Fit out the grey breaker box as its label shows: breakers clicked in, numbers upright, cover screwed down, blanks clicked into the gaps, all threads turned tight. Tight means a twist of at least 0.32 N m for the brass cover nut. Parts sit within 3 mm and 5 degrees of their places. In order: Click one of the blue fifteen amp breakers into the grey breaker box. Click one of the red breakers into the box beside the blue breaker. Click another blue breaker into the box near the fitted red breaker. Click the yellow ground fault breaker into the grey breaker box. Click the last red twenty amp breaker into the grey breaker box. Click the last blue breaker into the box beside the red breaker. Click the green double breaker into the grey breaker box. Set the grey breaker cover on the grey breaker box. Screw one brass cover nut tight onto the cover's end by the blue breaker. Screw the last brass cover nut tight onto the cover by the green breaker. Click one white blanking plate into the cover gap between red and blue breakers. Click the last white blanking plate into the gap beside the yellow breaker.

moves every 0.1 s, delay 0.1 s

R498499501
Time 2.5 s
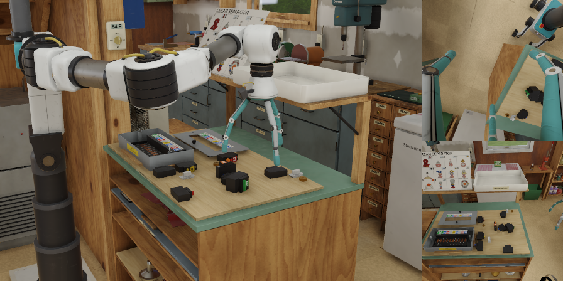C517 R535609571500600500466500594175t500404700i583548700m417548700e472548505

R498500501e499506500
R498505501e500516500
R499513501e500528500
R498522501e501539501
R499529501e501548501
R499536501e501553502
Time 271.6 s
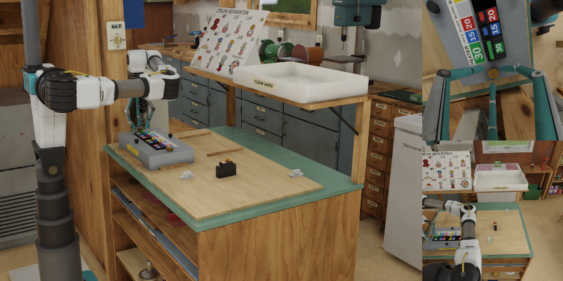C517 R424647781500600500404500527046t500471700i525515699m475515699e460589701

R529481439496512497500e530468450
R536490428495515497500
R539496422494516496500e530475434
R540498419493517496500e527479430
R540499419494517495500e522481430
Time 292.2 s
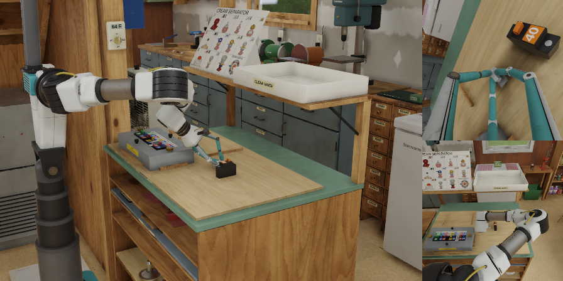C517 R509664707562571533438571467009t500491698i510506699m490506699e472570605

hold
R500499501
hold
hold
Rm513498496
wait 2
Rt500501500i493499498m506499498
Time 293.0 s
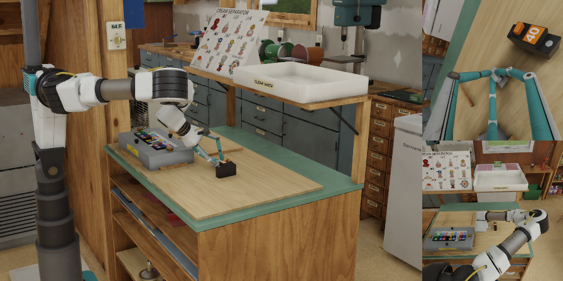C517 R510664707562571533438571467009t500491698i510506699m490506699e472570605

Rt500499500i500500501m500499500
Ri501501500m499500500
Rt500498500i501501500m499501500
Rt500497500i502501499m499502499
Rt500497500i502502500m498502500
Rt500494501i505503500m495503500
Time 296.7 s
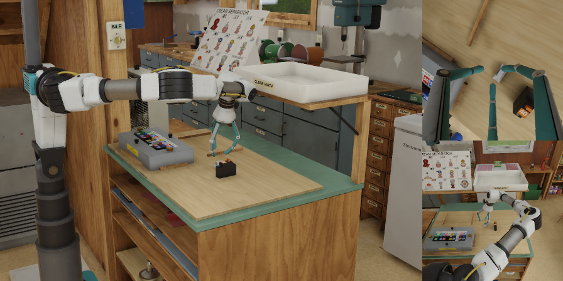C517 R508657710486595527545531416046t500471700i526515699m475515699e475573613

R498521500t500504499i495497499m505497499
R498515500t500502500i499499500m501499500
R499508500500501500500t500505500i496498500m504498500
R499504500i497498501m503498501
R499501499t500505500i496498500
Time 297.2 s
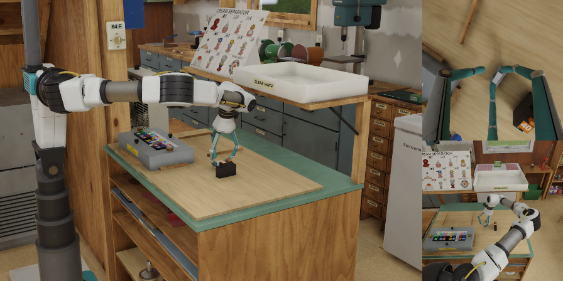C517 R508665709486595527545531416039t500475699i523513699m478513699e476575614

R499501499500500500500t500504500i496498500m500500501
Rt500501499i497499499m503499499
Rt500504499i492496498m508496498
R499501500t500508498i487494496m514494496
R499500500t500508498i486494496m514493496
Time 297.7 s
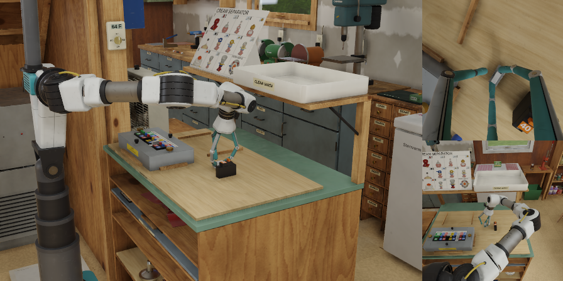C517 R508665709486595527544531416028t500482698i520509699m480509699e476575613

Ri486495496
hold
hold
Rm514498496
R499493500
R498483500
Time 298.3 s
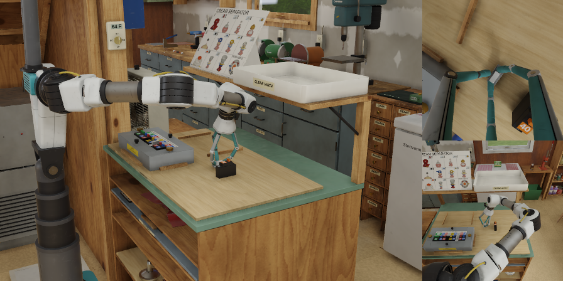C517 R508665709486595527544531416022t500489697i519506699m481505699e476575613

R499467500
R498450501
R493439504
R483436510e495473497
R467446519
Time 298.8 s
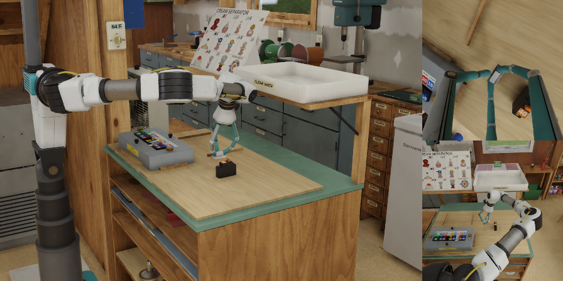C517 R508653709486595528544531416021t500489697i519506699m481505698e475571612

R450463529
R436480537
R428491542500499500500
R425496544e504489521
R424498544e504486526
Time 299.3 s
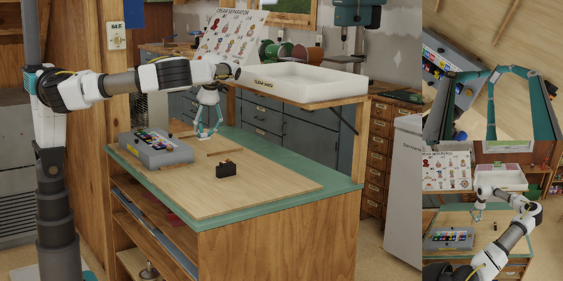C517 R488639721486595527545531416021t500489697i519506699m481505698e474562616

R423499544e505486532
R423498544500499501500e505486537
R423498544e504485543
R424499544e503485547
R428500542e501485549
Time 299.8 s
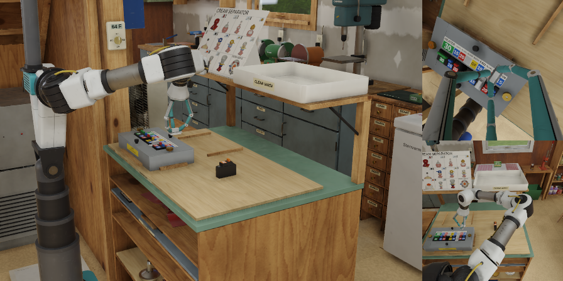C517 R462639735486595527545531416021t500489697i519506699m481505698e476557628

R434501537e499487548
R447507529e499493540
R464515520e500500529
R479517511
R490513505
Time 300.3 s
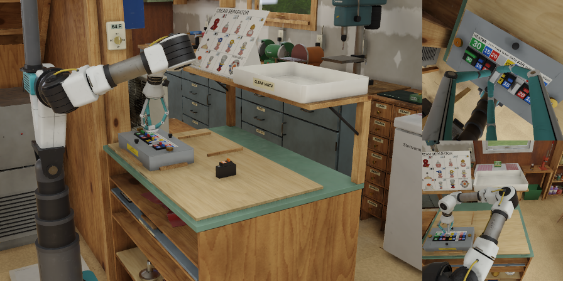C517 R438641748485595527546531416021t500489697i519506699m481505698e475551646

hold
hold
hold
hold
R498503499501499497500
R498507499503498495500
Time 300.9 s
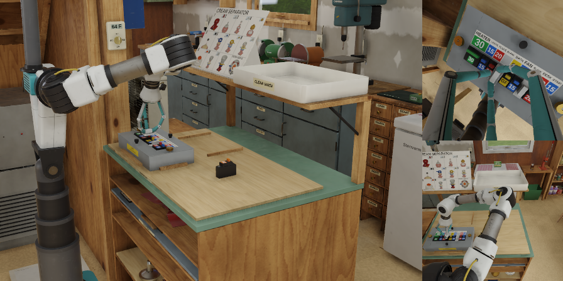C517 R436644749485595527546531417021t500489697i519506699m481505698e475552649

R497510499503498494500
R497510499503498495500
R498509500
R498509500
R499508500500500499500
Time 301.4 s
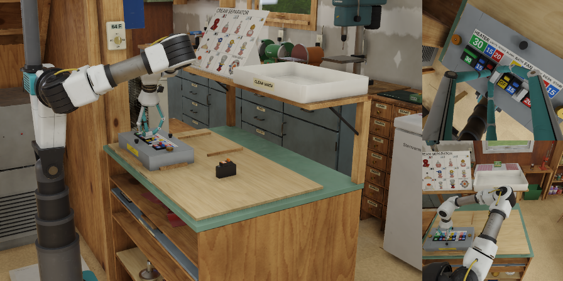C517 R436648749490595530549531419021t500489697i519506699m481505698e475552649

R498507500
R498505500
R497504500
R496502499
R495501499
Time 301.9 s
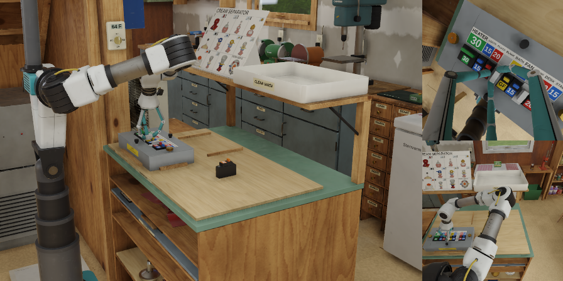C517 R436650749490595530549531419021t500489697i519506699m481505698e475553650

R494501498
R495501499499500501500
R496500499499500503500
R498500500498500504500
R500501501498500505500
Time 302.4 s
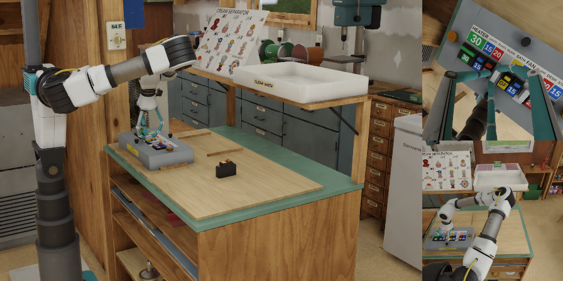C517 R435651748489595530549531418021t500489697i521505699m483506698e475554650

R501502502497500505500
hold
Rm511498497
hold
hold
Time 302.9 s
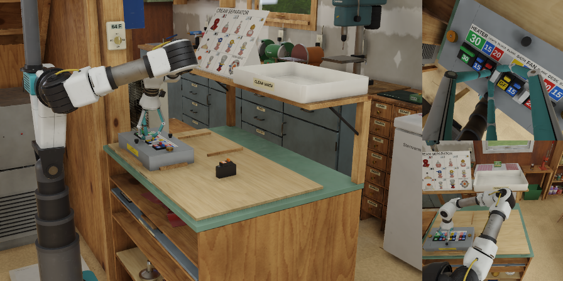C517 R435651749485595527547531418021t500489697i520505698m482505698e476556650

R499503500
R500504500
R500507500
R500509500
R499512500i486499497
R499514500
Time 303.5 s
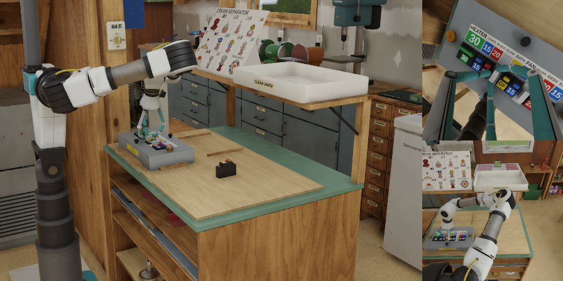C517 R436652748485595527547531418021t500489697i520503697m482503697e476557650

R499516500
R499517500
hold
hold
hold
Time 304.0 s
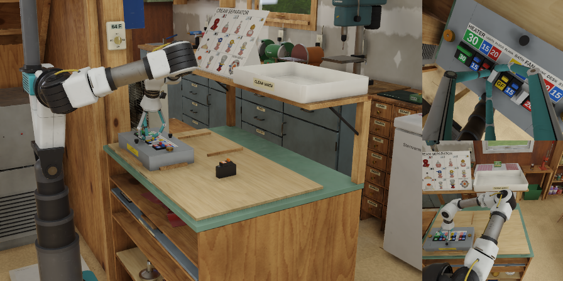C517 R436653748485595528547532418021t500488697i520500696m481500695e477557649

R497506503m510500500e500500501
R496497504t500497501i491505501m508506501
R496495504t500490502i499510503m501510503
Rt500486502i506509503m494509503
Rt500489502i505509502m494510502
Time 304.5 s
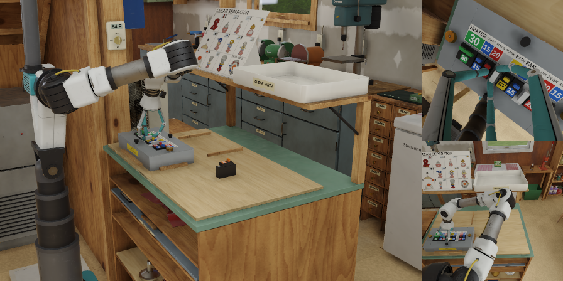C517 R436652749485595527547531418027t500481698i520505698m481505698e476556650

Ri504510502m495510502
Ri504510502m495510502
Ri504509502m495509502
Ri504509502m495508502
R500502499
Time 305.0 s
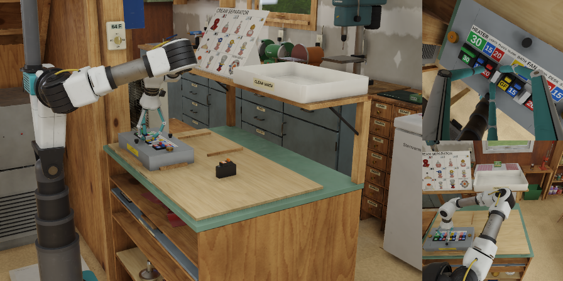C517 R435651749485595527547531418040t500473700i523512699m478513699e476556650

R500499499m495507502
R499486499i504508502
R496468498498501499500t500497500i506509501m493508502
R489444497494501496500t500492500i511509500m490507500
R481427495489500494500t500487500i510502499m491503499e478447514
R473421493483500491500t500485500i511501499m490502499
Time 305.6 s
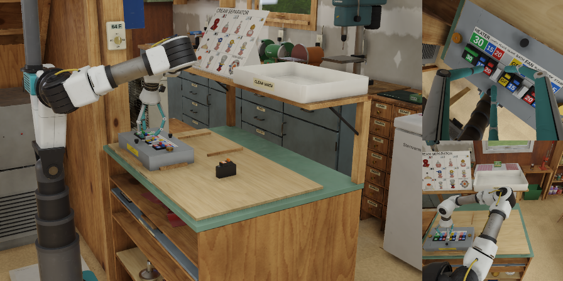C517 R435644748486596526547529417058t500469700i530522700m469521701e475552649

R469425491481500490500t500485500i511502499m489503499
R471437492482500490500t500490500
R476451493485500492500i504502500m496502500
R484469495490500495500
hold
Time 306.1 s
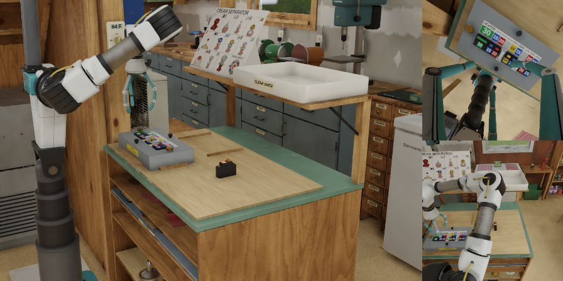C517 R426616743499600504549504413090t500449700i545526699m455525699e461528661

hold
hold
hold
hold
hold
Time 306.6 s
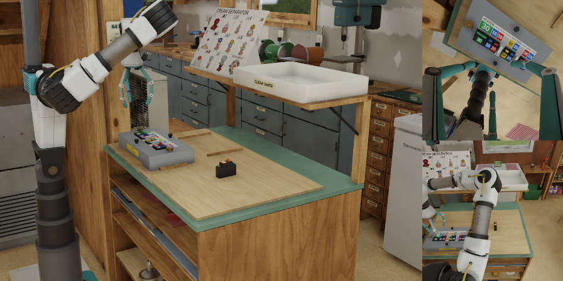C517 R425614742500600501549501413090t500449700i545526699m455525700e460527662

hold
hold
hold
hold
hold
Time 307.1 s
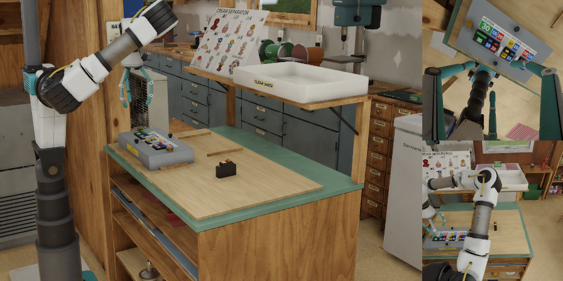C517 R425614742500600501549501413090t500449700i545526699m455525700e460527662

hold
hold
hold
hold
hold
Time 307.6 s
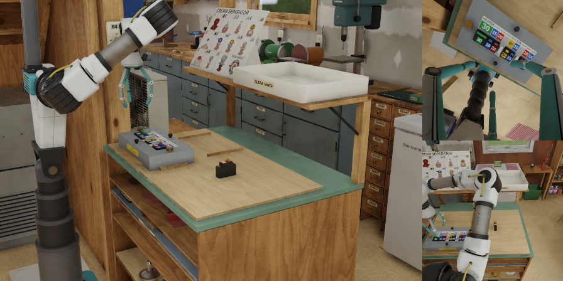C517 R425614742500600501549501413090t500449700i545526699m455525700e460527662

done
